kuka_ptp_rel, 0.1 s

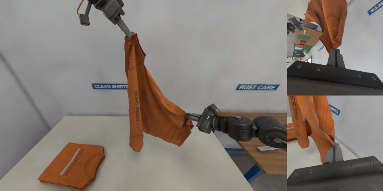R joints 61 65 -59 126 -32 -22 -118, 578 -234 475, 74 56 -38, 68 -58 46, 4. L joints 146 16 -108 64 -60 40 94, 615 80 866, 53 -50 -69, 83 49 28, 3. Torso joints 933. Base. Head 2 30. Camera 141 3 854, 86 3 -50, 3 -100 0

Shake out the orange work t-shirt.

R: PTP_REL {A1 2.04, A2 0.09, A3 0.30, A4 -1.22, A5 -2.59, A6 0.24, A7 -0.17}
R: GRIP(6.0)
L: PTP_REL {A1 0.28, A2 -0.57, A3 -1.82, A4 -0.25, A5 2.20, A6 -0.18, A7 -0.20}
L: GRIP(3.2)
